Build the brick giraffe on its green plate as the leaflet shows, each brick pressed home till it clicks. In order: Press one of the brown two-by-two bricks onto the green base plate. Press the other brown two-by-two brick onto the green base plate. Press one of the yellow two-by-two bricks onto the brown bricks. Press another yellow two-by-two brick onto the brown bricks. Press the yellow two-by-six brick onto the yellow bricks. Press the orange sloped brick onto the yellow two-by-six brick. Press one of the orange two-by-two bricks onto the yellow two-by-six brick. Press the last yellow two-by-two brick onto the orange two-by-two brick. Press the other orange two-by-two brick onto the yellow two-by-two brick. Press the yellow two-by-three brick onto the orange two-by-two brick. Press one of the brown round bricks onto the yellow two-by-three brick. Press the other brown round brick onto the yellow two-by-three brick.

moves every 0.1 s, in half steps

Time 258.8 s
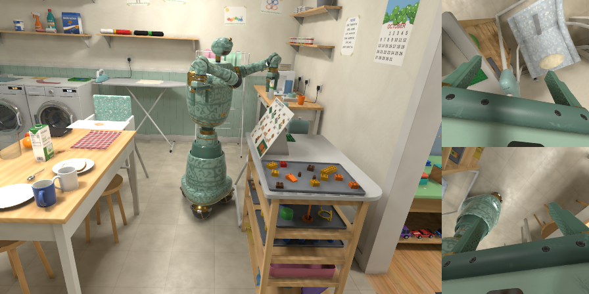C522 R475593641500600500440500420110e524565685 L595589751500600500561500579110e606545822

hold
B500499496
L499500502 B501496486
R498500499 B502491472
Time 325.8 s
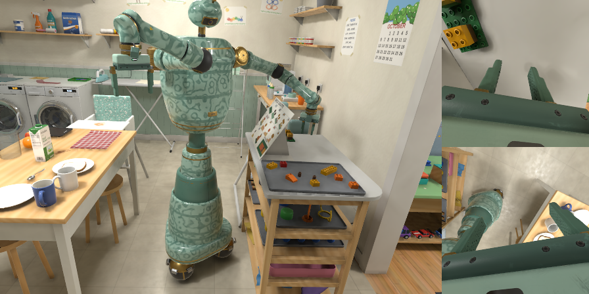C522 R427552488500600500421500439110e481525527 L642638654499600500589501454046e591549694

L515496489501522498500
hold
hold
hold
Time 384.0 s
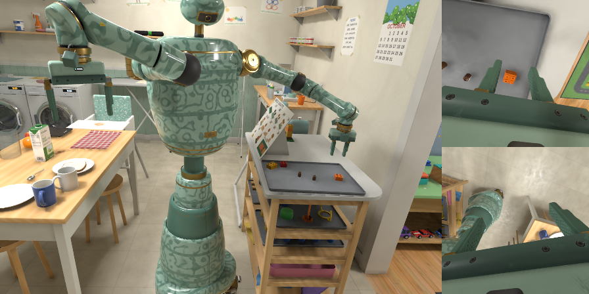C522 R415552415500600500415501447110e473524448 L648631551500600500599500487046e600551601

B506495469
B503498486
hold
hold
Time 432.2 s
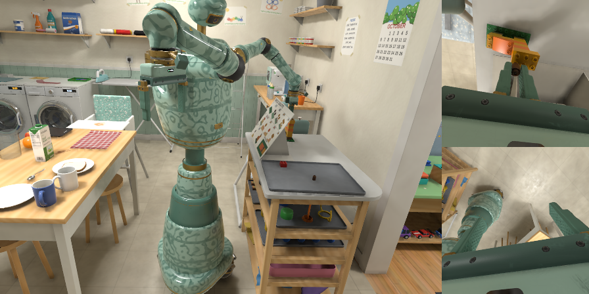C522 R466552426500600500439500421110e508525477 L616616673501600498497498400014e562512677

L500512500
L500510500
L500512500
L500514500
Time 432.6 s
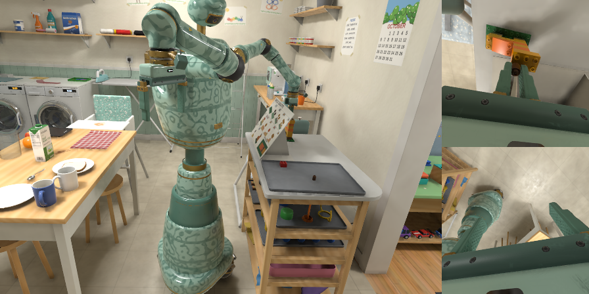C522 R465552426500600500439501421110e508525477 L616618673503600498497499400014e562513677

L500518500
L500520500
hold
L500516500
L500512500
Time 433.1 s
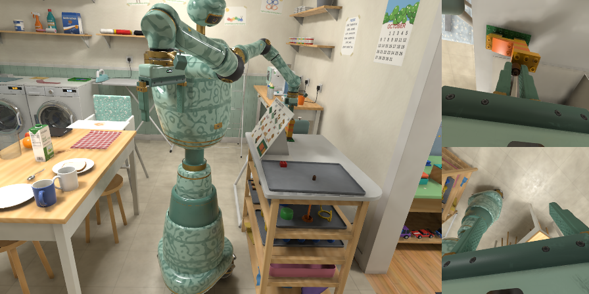C522 R465552426500600500439501421110e508525477 L616618673503600499497499400014e562513677

hold
hold
hold
L500504500
L498498499
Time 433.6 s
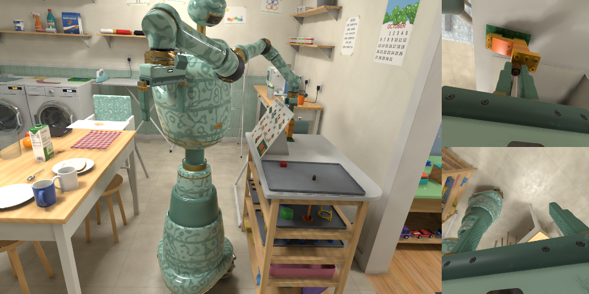C522 R466552426500600500439500421110e508525477 L616618673502600498497498400014e562513677

L500496500
hold
L500496500
hold
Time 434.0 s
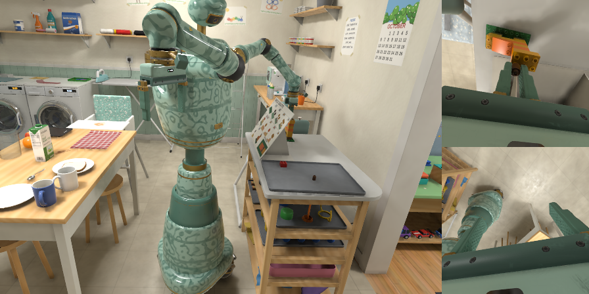C522 R466552426500600500439500421110e508525477 L616617673502600498497498400014e562512677

hold
hold
L500496500
hold
L500498500
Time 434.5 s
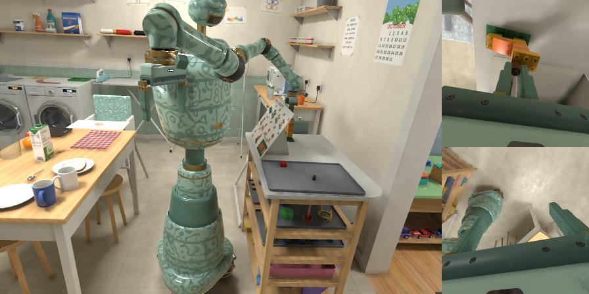C522 R466552426500600500439500421110e508525477 L616617673502600498497498400014e562512677

L499504502
L499506502
L500506500
L500508500
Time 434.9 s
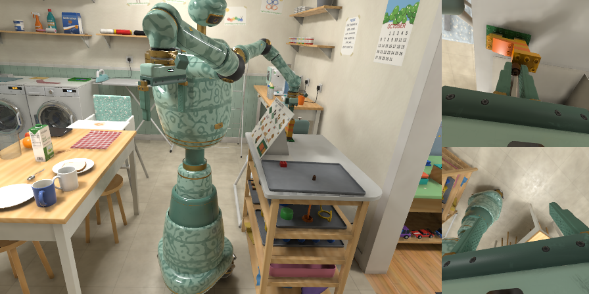C522 R466552426500600500439500421110e508525477 L616618674502600498497498400014e562513677

L500510500
L498510499
L500510500
L500510500
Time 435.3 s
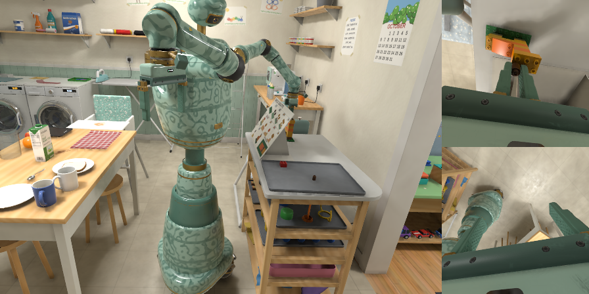C522 R466552426500600500439500421110e508525477 L616619674502600498497498400014e563514677

hold
L500508500
L500502500
hold
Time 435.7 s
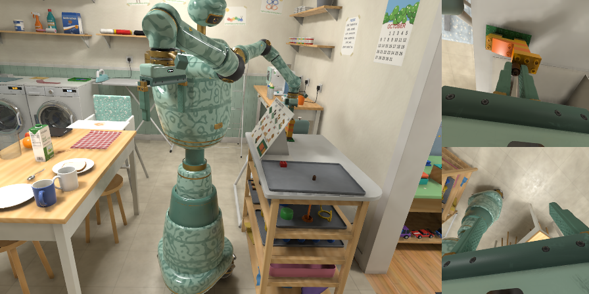C522 R466552426500600500439500421110e508525477 L616619674502600498497498400014e563514677

hold
hold
L498502499499500502528
hold
hold
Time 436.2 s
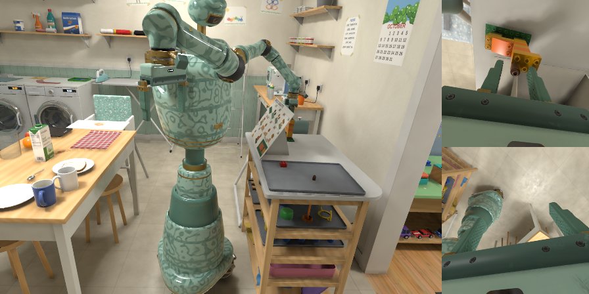C522 R466552426500600500439500421110e508525477 L616619673501600498497498400042e563514677

hold
L500488500
L500468500501500498500
L503450497501500498488
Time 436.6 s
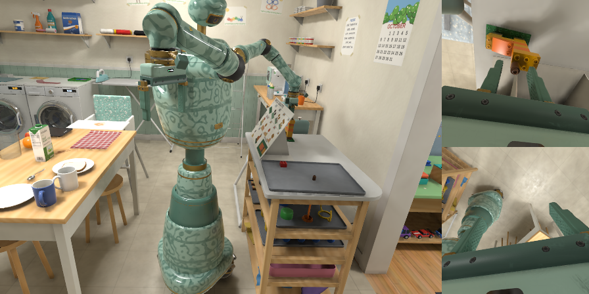C522 R466552426500600500439500421110e508525477 L616618674501600498497498400042e562512677

L507440488
L517464466
L532506437
L545538414
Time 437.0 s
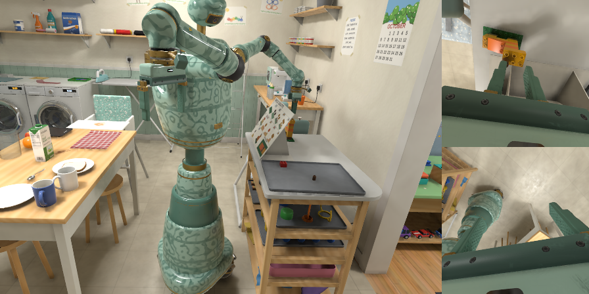C522 R465552426500600500439500421110e508525477 L620610666502600498497498400030e562510676

L550540408
L547530402
L545520402500498500500
L544514399
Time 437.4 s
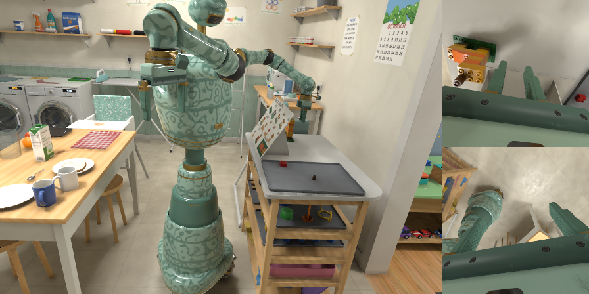C522 R466552426500600500439500421110e508525477 L630616646501600498497498400030e569530673

L543510397
L540506393
L538502393
L532500392503500499500
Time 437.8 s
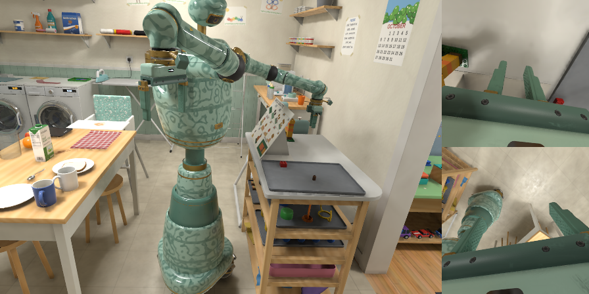C522 R466552426500600500439500421110e508525477 L638618624501600498497498400030e576550662

L528498391
L525498388500500500500
L521498388
L514498388
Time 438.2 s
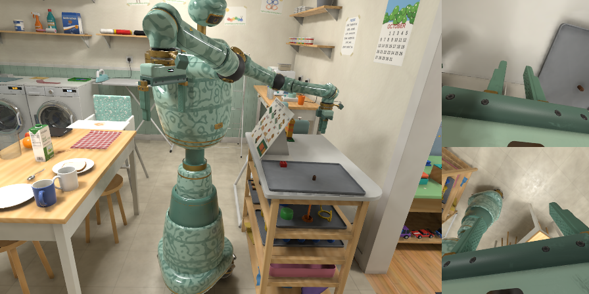C522 R466552426500600500439500421110e508525477 L644617601500600499497499400030e583559643

L510498388
L502500387500498500500
L496504385
L486510388
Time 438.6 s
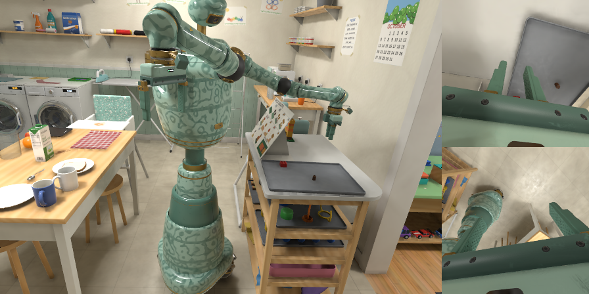C522 R466552426500600500439500421110e508525477 L644617578500600499498499400030e587561624

L479514390
L469520394
L461528398
L452536405
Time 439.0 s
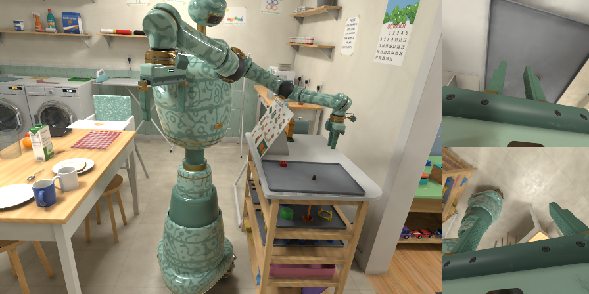C522 R466552426500600500439500421110e508525477 L638621555500600499498499400030e587563607

L446542411500500500500
L439548424
L435554433
L439554447
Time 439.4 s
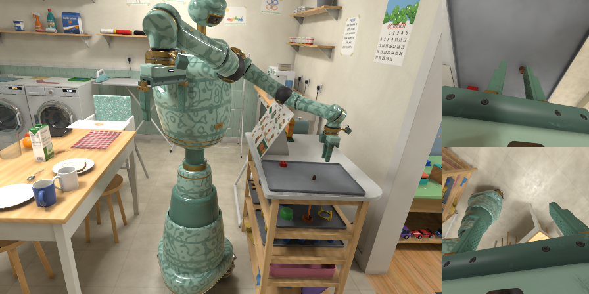C522 R466552426500600500439500421110e508525477 L626631539500600499498499400030e582568597

L446548461500500500500
L459540474
L471530485
L482518491500500500500
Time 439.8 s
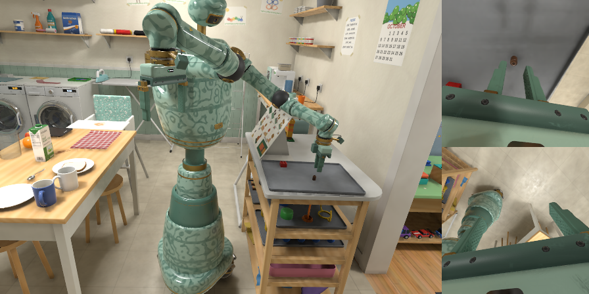C522 R466552426500600500439500421110e508525477 L617640532500600500498500400030e578573593

L493508497
hold
hold
hold
L499512504
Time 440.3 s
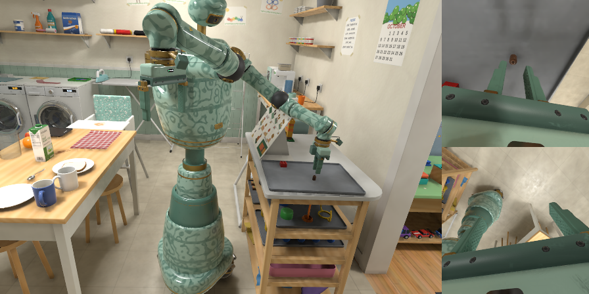C522 R466552426500600500439500421110e508525477 L616641532500600500498500400030e577573592

L500528506
L500538506
L499538504
L499532502
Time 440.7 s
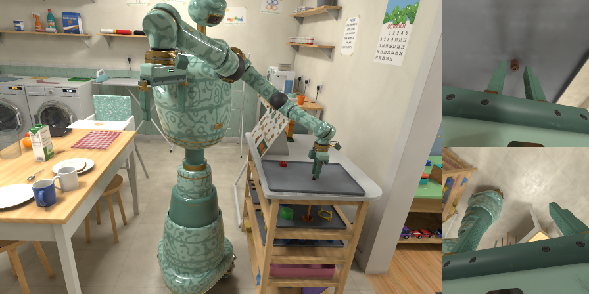C522 R466552426500600500439500421110e508525477 L616648533500600500498500400030e575574590

L499522502
hold
L499502502
hold
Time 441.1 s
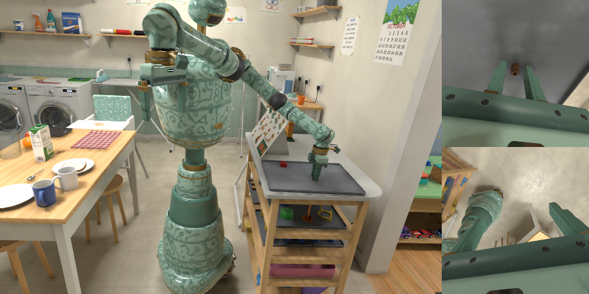C522 R466552426500600500439500421110e508525477 L616651533500600500498500400030e575575589

L500500500500500500470
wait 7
L498498499
hold
hold
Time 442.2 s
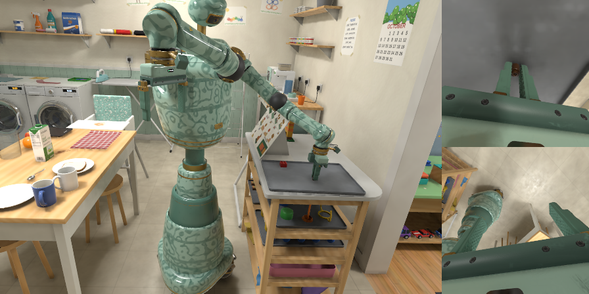C522 R466552426500600500439500421110e508525477 L616651533500600500498500400014e575575589

hold
L500480500
L503456503
L514430514
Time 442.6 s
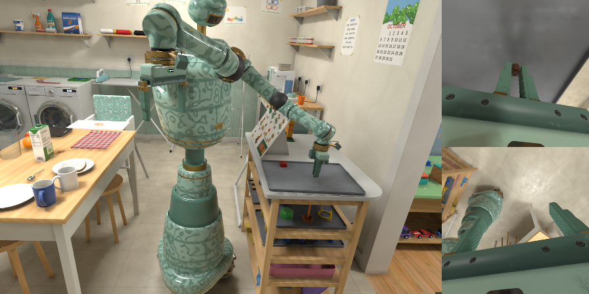C522 R466552426500600500439500421110e508525477 L617645533500600499498499400014e576574591

L524416526
L540412543
L550416559e536466552
L552424571e533464559
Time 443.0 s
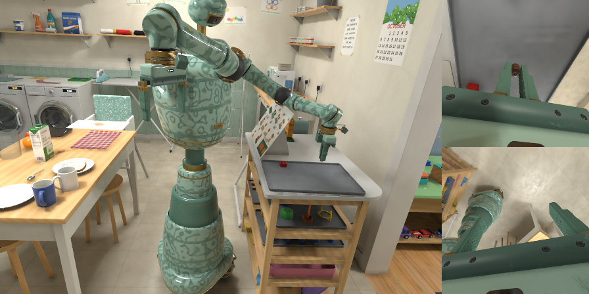C522 R466552426500600500439500421110e508525477 L625628543500600500498500400014e582570601

L547428580
L542434588500500500500
L534442596
L525452605
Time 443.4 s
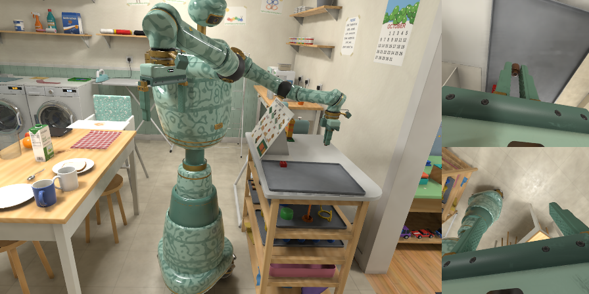C522 R466552426500600500439500421110e508525477 L633616558501600499498499400014e587564616

L514460610
L504472615
L496480618
L490488618
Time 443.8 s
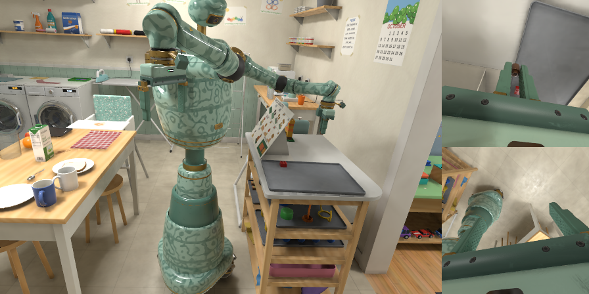C522 R466552426500600500439500421110e508525477 L635610582501600499498499400014e586560636

L484492618
L480496616
L478498616
L478500616
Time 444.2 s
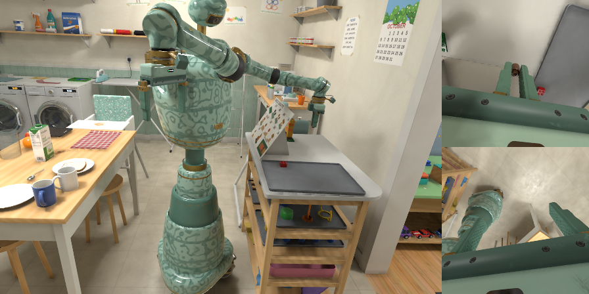C522 R466552426500600500439500421110e508525477 L630610609500600499498500400014e579552657

L478500616
L476500615
L477500613498500499500
L478500611
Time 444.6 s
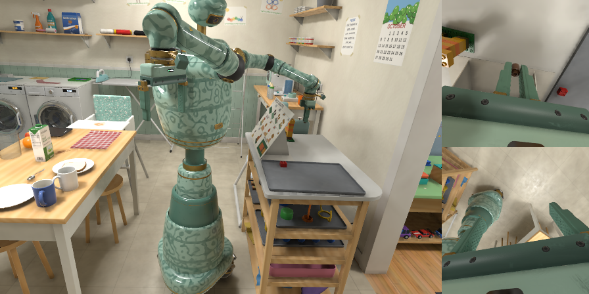C522 R466552426500600500439500421110e508525477 L627611630500600499498499400014e571534672

L479498612
L481498614
L483496613
L484496605
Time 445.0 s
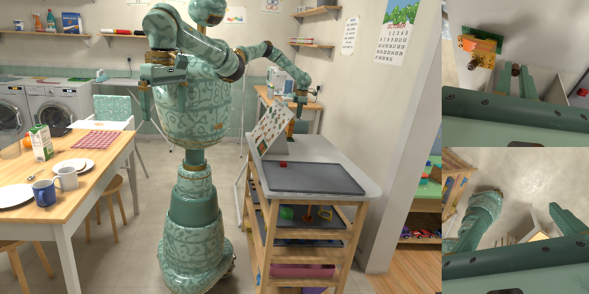C522 R466552426500600500439500421110e508525477 L623611656501600498499498400014e565516675

L488498596500502500500
L490500579
L494500562
L495500541
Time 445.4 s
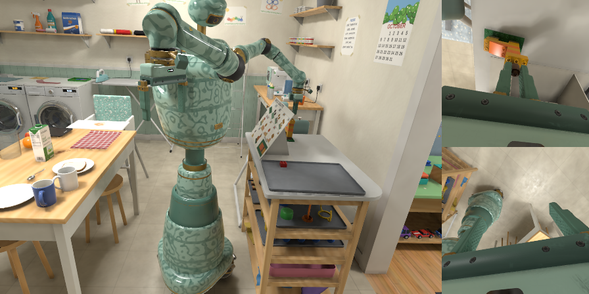C522 R466552426500600500439500421110e508525477 L621611671501600498498498400014e562512676

L497502525
L498502510
hold
hold
hold
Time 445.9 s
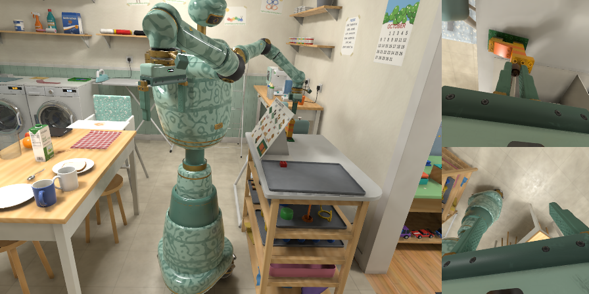C522 R466552426500600500439500421110e508525477 L621611673501600499498499400014e562513677

L500504500
L500510500499500502500
L500514500
L500516500
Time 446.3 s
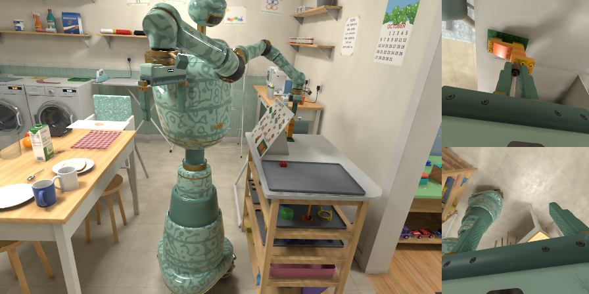C522 R466552426500600500439500421110e508525477 L621613673500600498498498400014e563514677

L500514500
L498514499
L497512501
L497510501
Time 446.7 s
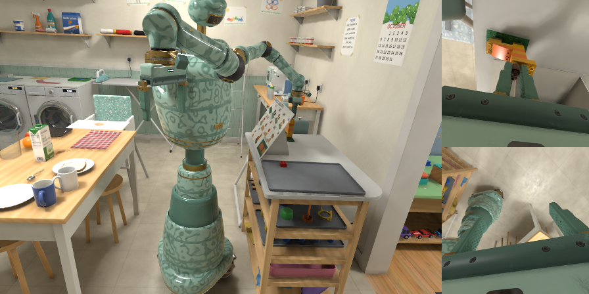C522 R466552426500600500439500421110e508525477 L621616673500600498498498400014e564516677

L500508500
L500508500
L500510500
L498512499
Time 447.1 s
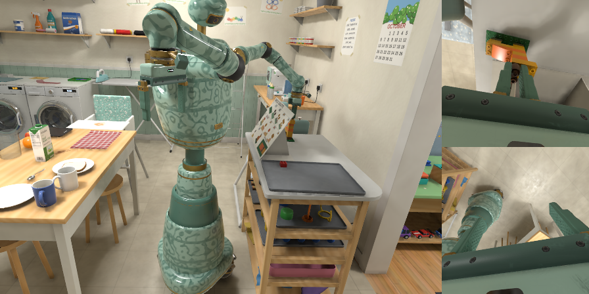C522 R466552426500600500439500421110e508525477 L621618673500600498498498400014e564518676

L498512499
L498510499
L498510499
L498512499
L498508499
L498504499
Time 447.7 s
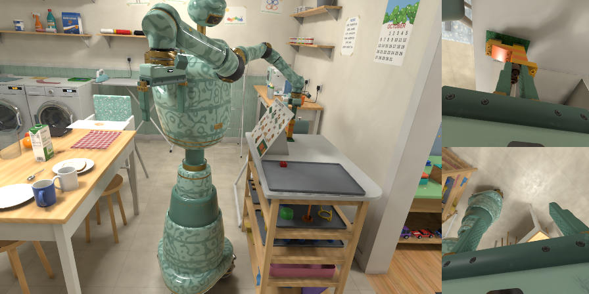C522 R465552426500600500439500421110e508525477 L621619673500600499498499400014e564518676

hold
hold
hold
L500500500500500500500
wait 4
L500500500500500500528
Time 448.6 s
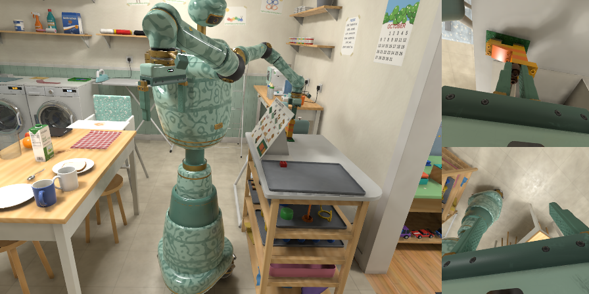C522 R466552426500600500439500421110e508525477 L621619673500600499498499400014e564518676

hold
hold
L498500499
L498498499
L500482500
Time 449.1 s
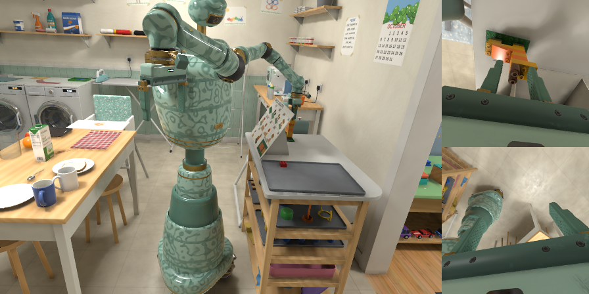C522 R466552426500600500439500421110e508525477 L621619673500600499498499400042e564518676

L500464500
L500438500
L499420497
L503410482
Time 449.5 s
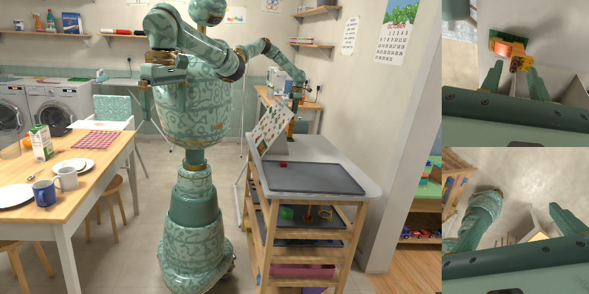C522 R466552426500600500439500421110e508525477 L621607673500600499498499400042e561510677

L509414465
L514434445
L516454434
L516470435
